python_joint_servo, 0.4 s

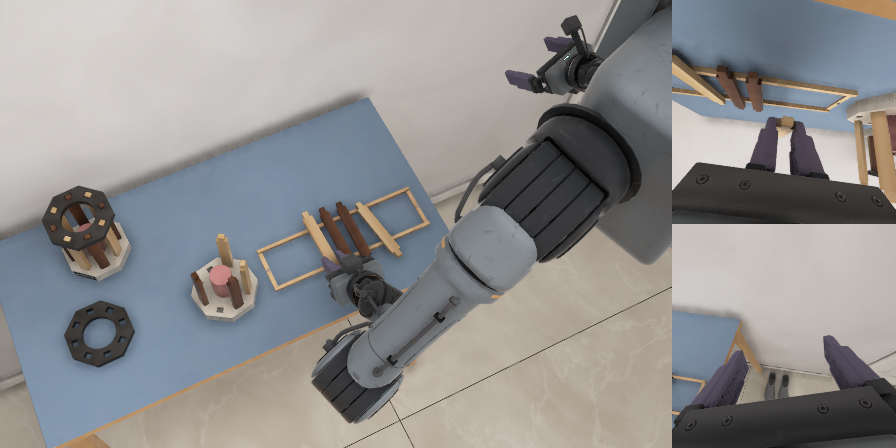R joints -49 -8 -1 129 9 -28 163, 317 -263 287, 77 -14 -62, -6 -99 15, 94. L joints 10 44 -90 82 42 -19 52, 345 236 84, 75 -18 -63, 29 96 7, 20. Torso joints 683. Base. Camera -79 687 1493, 30 -33 -90, -70 -71 2
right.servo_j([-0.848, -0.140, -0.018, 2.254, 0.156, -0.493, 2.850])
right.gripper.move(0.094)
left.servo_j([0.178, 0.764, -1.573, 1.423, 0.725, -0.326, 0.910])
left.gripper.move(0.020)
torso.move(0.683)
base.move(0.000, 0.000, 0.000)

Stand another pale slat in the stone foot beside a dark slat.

right.servo_j([-0.849, -0.140, -0.019, 2.256, 0.157, -0.495, 2.849])
left.servo_j([0.300, 1.004, -1.576, 1.813, 0.676, -0.602, 0.492])
left.gripper.move(0.000)
